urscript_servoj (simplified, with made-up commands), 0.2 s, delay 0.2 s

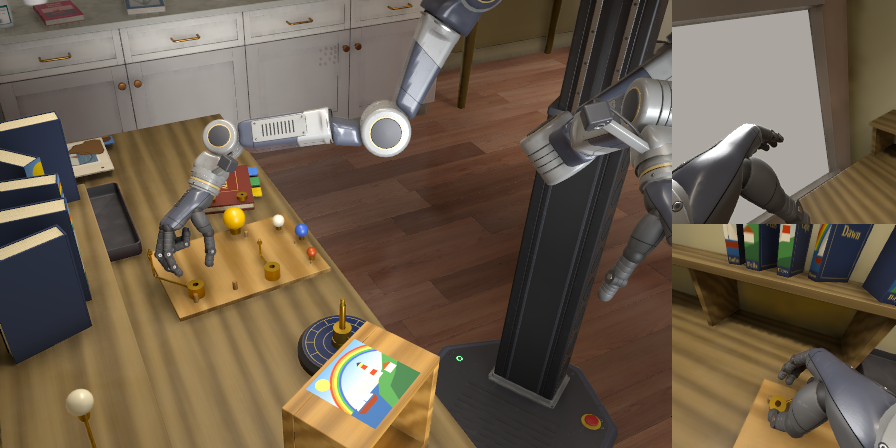R joints 33 35 27 49 28 -61 -31, 543 -488 81, 22 41 -88, 89 -46 0, 43, tips 15 18 124, 23 76 125, 6 76 125, -10 40 66, -21 39 59. L joints -51 50 60 109 -48 -65 23, 581 241 389, 52 -5 -85, -58 -76 -31, 96, tips 15 12 123, 21 -106 124, 4 -106 125, -13 -107 122, -28 -104 102. Torso joints 683. Base. Camera 1170 270 847, -67 -47 -58, -58 82 1
right: servoj([0.5798, 0.6031, 0.4688, 0.8602, 0.4940, -1.0643, -0.5487])
right: rq_move(141)
right: set_thumb([0.015, 0.018, 0.124])
right: set_index([0.023, 0.076, 0.125])
right: set_middle([0.006, 0.076, 0.125])
right: set_ring([-0.010, 0.040, 0.066])
right: set_little([-0.021, 0.039, 0.059])
left: servoj([-0.8832, 0.8737, 1.0404, 1.8938, -0.8330, -1.1262, 0.4083])
left: rq_move(0)
left: set_thumb([0.015, 0.012, 0.123])
left: set_index([0.021, -0.106, 0.124])
left: set_middle([0.004, -0.106, 0.125])
left: set_ring([-0.013, -0.107, 0.122])
left: set_little([-0.028, -0.104, 0.102])
set_torso([0.683])
set_base([0.000, 0.000, 0.0000])

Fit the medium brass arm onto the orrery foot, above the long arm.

right: servoj([0.6147, 0.6298, 0.4785, 0.6841, 0.5317, -0.9548, -0.6630])
right: rq_move(156)
right: set_thumb([0.015, 0.022, 0.124])
right: set_index([0.023, 0.072, 0.125])
right: set_middle([0.006, 0.072, 0.125])
set_base([0.000, 0.000, -0.0001])
